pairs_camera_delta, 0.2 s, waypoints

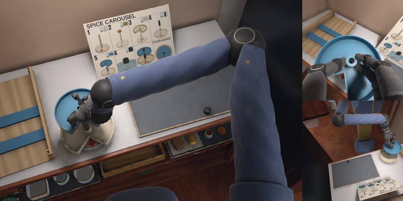R -278 32 1246, -44 -2 90, 67 -68 31, 21, tips 0 -28 176, 15 16 177, -15 17 178. Base. Camera 1339, 0 -51 -86

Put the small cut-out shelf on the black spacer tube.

position x=-4 y=+2 z=+15 rotation rx=+0.0 ry=+0.3 rz=+0.2 grip=-14 thumb thumb_x=+0 thumb_y=+21 thumb_z=-8 index index_x=+0 index_y=-16 index_z=-7 middle middle_x=+0 middle_y=-18 middle_z=-7 | base forward=+0 left=+0 turn_left=+0.0
